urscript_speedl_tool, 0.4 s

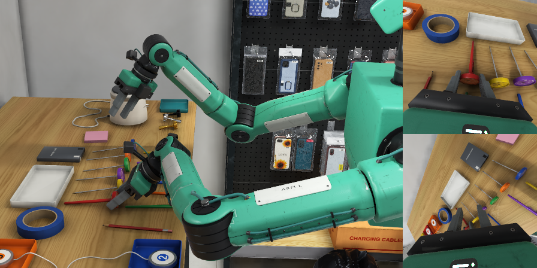R -219 550 1395, -52 85 -8, 58 42 69, 35. L -212 727 1218, -73 68 5, 8 1 100, 43. Camera 750, 1 40 92, 100 -2 0

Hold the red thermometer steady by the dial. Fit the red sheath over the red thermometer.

speedl(in_tool([0.000, 0.000, 0.000, 0.00, 0.00, 0.00]), a=5) # right
rq_move(175) # right
speedl(in_tool([-0.001, 0.001, 0.000, 0.02, 0.00, -0.01]), a=5) # left
rq_move(129) # left
